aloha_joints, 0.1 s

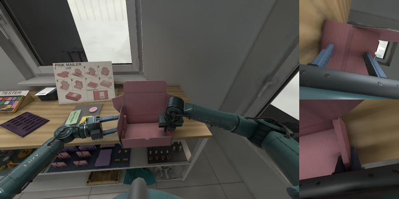R joints 63 38 -72 111 -123 92 69, 460 -134 758, 25 0 -97, -2 -100 0, 9. L joints 17 45 -26 103 -58 48 14, 465 119 822, 28 -95 -11, 1 -12 99, 75. Torso joints 260. Base. Camera 117 -8 1205, 81 -7 -58, -9 -100 0
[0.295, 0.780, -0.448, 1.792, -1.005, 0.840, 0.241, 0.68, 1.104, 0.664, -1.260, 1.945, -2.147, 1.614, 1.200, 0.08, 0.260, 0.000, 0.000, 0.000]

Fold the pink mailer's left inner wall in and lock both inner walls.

[0.399, 0.846, -0.578, 1.880, -1.194, 0.743, 0.425, 0.71, 1.104, 0.663, -1.261, 1.944, -2.147, 1.616, 1.203, 0.05, 0.260, 0.000, 0.000, 0.000]
